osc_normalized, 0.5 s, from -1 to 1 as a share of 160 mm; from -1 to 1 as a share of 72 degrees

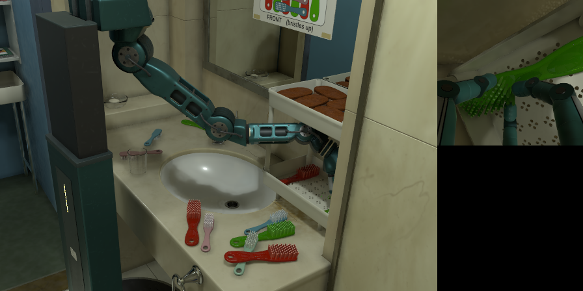R 524 -519 92, 14 -41 -90, -40 81 -43, 29, tips 0 -29 152, 10 6 146, -25 14 152. Base. Camera -583 -1216 855, 57 70 -43, 78 -63 3

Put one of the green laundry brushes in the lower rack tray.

[0.004, -0.012, -0.059, 0.040, 0.040, 0.000, 0.80, 0.000, 0.000, 0.000, 0.000, 0.000, 0.000, 0.000, 0.000, 0.000, 0.000, 0.000, 0.000]
